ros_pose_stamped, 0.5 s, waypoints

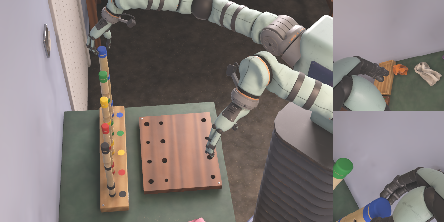R 348 -725 372, -1 2 -100, 93 -37 -2, 29, tips 12 18 105, 21 59 106, 5 59 106. L 503 -79 596, 0 0 -100, -100 0 0, 81, tips 13 10 103, 18 -89 104, 3 -90 105. Base. Camera 1174 381 1668, -46 -45 -77, -69 73 -1
right_pose: {position: {x: 0.3483, y: -0.7252, z: 0.3718}, orientation: {x: -0.829, y: -0.560, z: -0.002, w: 0.011}}
right_gripper: {position: 0.0286}
right_thumb: {thumb_x: 0.0121, thumb_y: 0.0179, thumb_z: 0.1047}
right_index: {index_x: 0.0207, index_y: 0.0586, index_z: 0.1056}
right_middle: {middle_x: 0.0054, middle_y: 0.0595, middle_z: 0.1056}
left_pose: {position: {x: 0.5034, y: -0.0790, z: 0.5964}, orientation: {x: -0.708, y: 0.706, z: 0.000, w: 0.001}}
left_gripper: {position: 0.0806}
left_thumb: {thumb_x: 0.0127, thumb_y: 0.0103, thumb_z: 0.1033}
left_index: {index_x: 0.0178, index_y: -0.0890, index_z: 0.1043}
left_middle: {middle_x: 0.0034, middle_y: -0.0895, middle_z: 0.1052}
base: {forward: 0.0000, left: 0.0000, turn_left: 0.000}

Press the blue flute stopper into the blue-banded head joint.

right_pose: {position: {x: 0.3479, y: -0.7255, z: 0.3284}, orientation: {x: -0.828, y: -0.559, z: -0.023, w: -0.032}}
right_gripper: {position: 0.0434}
right_thumb: {thumb_x: 0.0122, thumb_y: 0.0110, thumb_z: 0.1047}
right_index: {index_x: 0.0198, index_y: 0.0673, index_z: 0.1057}
right_middle: {middle_x: 0.0054, middle_y: 0.0670, middle_z: 0.1056}
left_pose: {position: {x: 0.5034, y: -0.0788, z: 0.5964}, orientation: {x: -0.708, y: 0.706, z: 0.001, w: 0.001}}
base: {forward: 0.0001, left: -0.0001, turn_left: 0.000}
